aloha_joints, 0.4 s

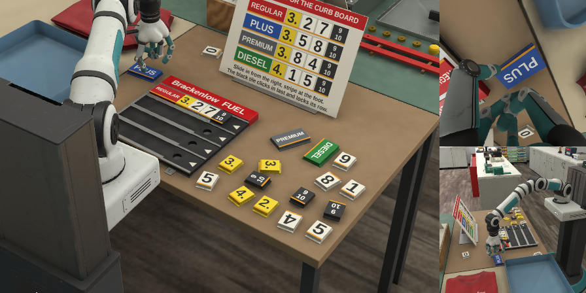R joints -26 64 53 0 64 26, 696 318 47, -2 -1 -100, 100 1 -2, 64, tips 0 -47 145, -20 7 93, 21 29 147, -22 30 147, 13 4 121. Torso joints 665. Base. Camera -823 -895 1280, 65 42 -63, 54 -84 0
[-0.462, 1.121, 0.923, 0.003, 1.112, 0.446, 0.40, 0.000, -0.047, 0.145, -0.020, 0.007, 0.093, 0.021, 0.029, 0.147, -0.022, 0.030, 0.147, 0.013, 0.004, 0.121, 0.665, 0.000, 0.000, 0.000]

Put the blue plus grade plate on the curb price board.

[-0.461, 1.126, 0.922, 0.006, 1.101, 0.444, 0.40, 0.000, -0.047, 0.146, -0.020, 0.006, 0.093, 0.022, 0.030, 0.147, -0.021, 0.030, 0.147, 0.014, 0.005, 0.119, 0.665, 0.000, 0.000, 0.000]
